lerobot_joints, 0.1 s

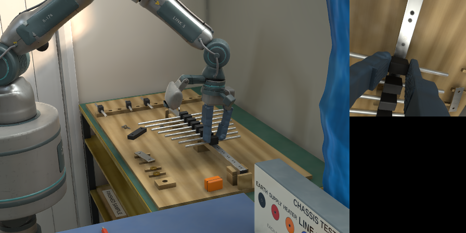R joints 20 48 85 -5 54 -115, 590 -225 84, -13 -2 -99, -98 -12 13, 26. Torso joints 148. Base. Camera 177 -1748 707, 19 92 -33, 97 -22 -5
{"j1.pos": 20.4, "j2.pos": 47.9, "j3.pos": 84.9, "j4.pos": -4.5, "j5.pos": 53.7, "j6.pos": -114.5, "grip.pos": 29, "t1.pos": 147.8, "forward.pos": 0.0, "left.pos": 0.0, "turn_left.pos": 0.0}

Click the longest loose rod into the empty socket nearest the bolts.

{"j1.pos": 20.4, "j2.pos": 49.4, "j3.pos": 84.9, "j4.pos": -4.7, "j5.pos": 52.5, "j6.pos": -114.4, "grip.pos": 19, "t1.pos": 147.0, "forward.pos": 0.1, "left.pos": 0.1, "turn_left.pos": 0.0}
